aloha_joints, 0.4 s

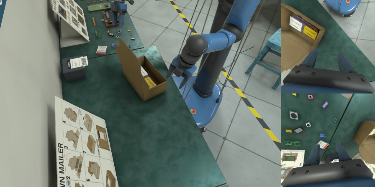R joints 25 2 105 22 -96 -36, 479 -307 146, 31 27 -91, -31 93 18, 50. L joints 15 0 115 13 -109 12, 444 265 177, 15 -18 -97, -36 90 -22, 65. Torso joints 790. Base. Camera 854 728 870, -27 -54 -80, -88 47 -2
[0.270, 0.007, 2.003, 0.230, -1.902, 0.206, 0.69, 0.431, 0.030, 1.836, 0.390, -1.676, -0.636, 0.53, 0.790, 0.000, 0.000, 0.000]

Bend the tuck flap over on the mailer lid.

[0.396, 0.194, 1.729, 0.511, -1.846, 0.003, 0.12, 0.289, -0.019, 2.027, 0.463, -1.695, -0.337, 0.08, 0.790, 0.000, 0.000, 0.000]
